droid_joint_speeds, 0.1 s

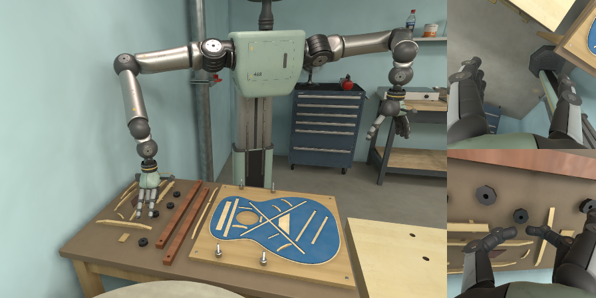R joints 47 89 -91 104 -40 -13 113, 330 -533 56, 11 -3 -99, 97 -23 12, 12, tips 0 -16 129, 23 102 129, 0 14 131, -23 101 131. L joints 133 81 -137 126 -84 3 -137, 371 413 276, -1 1 -100, 0 -100 -1, 126, tips 0 76 145, 23 -74 147, 0 -74 147, -23 -74 147. Torso joints 929. Base. Camera 1226 -391 670, -90 15 -41, 17 98 -3

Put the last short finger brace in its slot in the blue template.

[-0.10, 0.05, 0.01, -0.56, 0.06, 0.38, 0.69, 0.90, 0.000, 0.000, 0.000, 0.000, 0.000, 0.000, 0.000, 0.000, 0.000, 0.000, 0.000, 0.000, 0.00, -0.01, 0.00, 0.00, 0.00, 0.00, 0.00, 0.00, 0.000, 0.000, 0.000, 0.000, 0.000, 0.000, 0.000, 0.000, 0.000, 0.000, 0.000, 0.000, 0.000, 0.000, 0.000, 0.00]
